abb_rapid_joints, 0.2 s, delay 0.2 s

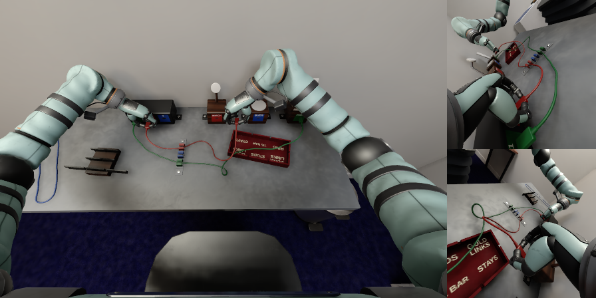R joints 61 29 -34 86 -132 104 104, 504 -39 80, -5 -2 -100, -10 99 -1, 1, tips 18 28 90, 16 46 92, 6 38 53. L joints 50 52 -32 72 136 -102 -46, 527 262 30, -5 -9 -99, 7 99 -9, 4, tips 14 -27 91, 15 -50 91, 5 -37 53. Torso joints 209. Base. Head 0 50. Camera 155 1 514, 50 0 -86, 0 -100 0
T_ROB_R: MoveAbsJ [60.6,29.1,-34.1,86.0,-131.6,104.0,104.3], vmax, fine, tool0;
T_ROB_R: g_MoveTo 1.1;
T_ROB_R: Set_thumb [18.5,27.9,89.8];
T_ROB_R: Set_index [15.7,45.5,91.6];
T_ROB_R: Set_middle [5.8,37.7,53.1];
T_ROB_L: MoveAbsJ [50.5,52.3,-31.7,71.8,135.6,-101.9,-45.8], vmax, fine, tool0;
T_ROB_L: g_MoveTo 3.8;
T_ROB_L: Set_thumb [14.4,-27.3,90.6];
T_ROB_L: Set_index [15.2,-50.1,90.7];
T_ROB_L: Set_middle [5.1,-37.3,53.2];
Set_torso [208.9];
Set_base [0.0,0.0,0.0];
Set_head [-0.1,49.9];

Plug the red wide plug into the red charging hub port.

T_ROB_R: MoveAbsJ [62.3,20.8,-38.0,80.9,-140.1,99.8,118.0], vmax, fine, tool0;
T_ROB_R: g_MoveTo 0.0;
T_ROB_R: Set_thumb [19.2,49.8,75.1];
T_ROB_R: Set_index [21.3,24.8,72.9];
T_ROB_L: MoveAbsJ [51.6,52.2,-32.9,72.1,134.5,-102.7,-44.7], vmax, fine, tool0;
T_ROB_L: g_MoveTo 0.0;
T_ROB_L: Set_thumb [16.1,-49.6,77.2];
T_ROB_L: Set_index [20.4,-29.6,73.9];
T_ROB_L: Set_middle [5.1,-37.3,53.1];
